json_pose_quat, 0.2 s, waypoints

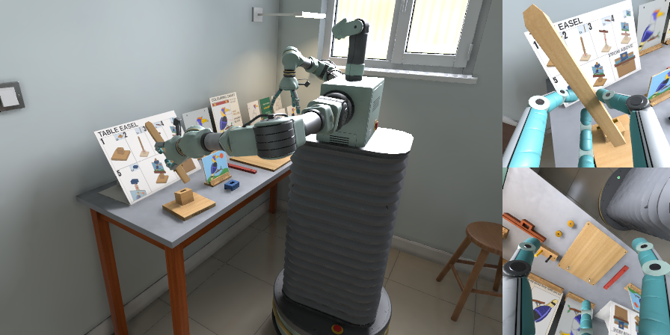R 375 -252 1044, 0 0 -100, 0 100 0, 142, tips 0 -82 147, 71 41 147, -71 41 147. L 533 452 995, 82 -37 -44, -25 -92 30, 30, tips 0 25 146, 19 -11 146, -18 -11 146. Base. Camera -232 1272 1405, 43 -82 -39, -88 -47 1
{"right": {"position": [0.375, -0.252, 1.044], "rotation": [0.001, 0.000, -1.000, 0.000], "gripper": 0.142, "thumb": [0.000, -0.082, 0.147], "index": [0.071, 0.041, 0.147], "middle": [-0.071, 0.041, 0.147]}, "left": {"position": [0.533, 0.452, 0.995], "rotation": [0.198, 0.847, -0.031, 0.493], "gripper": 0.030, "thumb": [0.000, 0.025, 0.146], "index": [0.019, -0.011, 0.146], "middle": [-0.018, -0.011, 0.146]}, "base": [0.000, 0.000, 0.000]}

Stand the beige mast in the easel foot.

{"right": {"position": [0.375, -0.253, 1.044]}, "left": {"position": [0.531, 0.442, 1.000], "rotation": [0.142, 0.850, -0.084, 0.501], "gripper": 0.015, "thumb": [0.000, 0.021, 0.145], "index": [0.019, -0.009, 0.145], "middle": [-0.016, -0.008, 0.145]}}
